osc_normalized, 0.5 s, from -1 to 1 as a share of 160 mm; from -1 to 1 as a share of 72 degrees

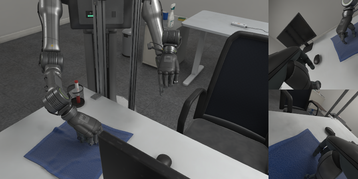R 769 -94 759, 0 1 -100, 31 95 1, 40, tips 17 16 148, 18 95 149, 7 52 88, -12 48 79, -25 47 71. L 665 231 925, 22 -1 -97, -91 36 -21, 24, tips 18 -27 148, 18 -84 149, 7 -52 88, -12 -48 79, -25 -46 71. Camera 1438 -70 1482, -81 18 -56, 18 98 5

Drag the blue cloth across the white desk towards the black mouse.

[-0.039, 0.468, 0.000, 0.000, 0.000, 0.000, 0.35, 0.002, 0.008, 0.000, 0.000, 0.000, 0.000, 0.000, 0.000, 0.000, 0.000, 0.000, 0.000, 0.000, 0.000, 0.000, -0.021, 0.000, -0.073, 0.038, -0.037, -0.260, 0.59, 0.000, 0.000, 0.000, 0.000, 0.000, 0.000, 0.000, 0.000, 0.000, 0.000, 0.000, 0.000, 0.000, 0.000, 0.000]
